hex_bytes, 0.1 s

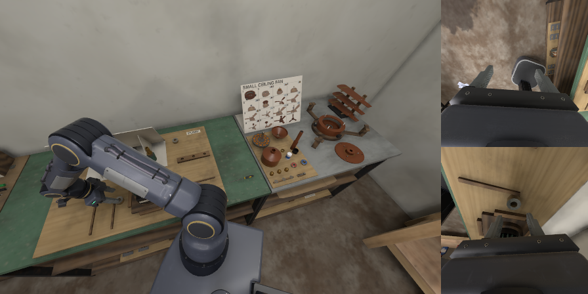R -482 714 283, 28 94 20, -60 0 80, 52. L -543 469 -356, 1 100 1, -3 -1 100, 92. Base. Head -76 52. Camera 793, 0 78 62, 100 0 0

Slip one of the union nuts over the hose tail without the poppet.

81D80384680080080087380080080080080080029A800800800800800
